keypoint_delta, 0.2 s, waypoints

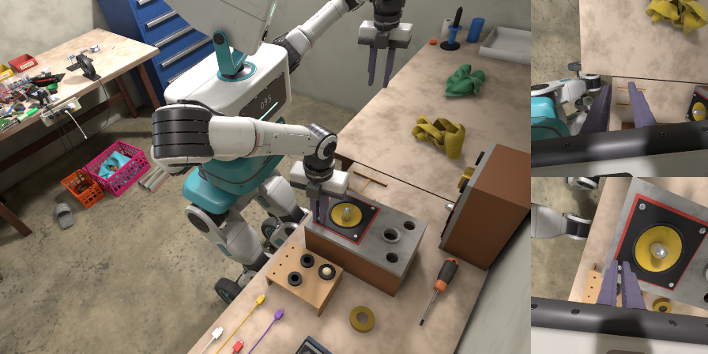R 53 714 529, 0 100 1, 90 0 -44, 8. L 267 557 888, 0 100 0, 89 0 -45, 31. Base. Camera 853, -9 72 69, 99 12 0

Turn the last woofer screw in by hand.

R501499500491500506505500491 L500500501496499500505500496 B500500500
